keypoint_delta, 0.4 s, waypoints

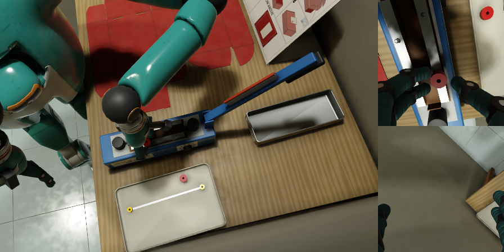R -360 544 50, -23 88 -42, 52 48 71, 126, tips 0 -75 146, 12 74 147, -12 74 147. L -149 725 223, 1 100 -1, -2 -1 -100, 25, tips 0 21 145, 12 -21 146, -12 -21 147. Base. Camera 829, -4 94 34, 100 5 0

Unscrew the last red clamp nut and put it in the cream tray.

R500500500499499500500499500 L498499501462501516539500485t500500500i500499500m500500500 B500500500
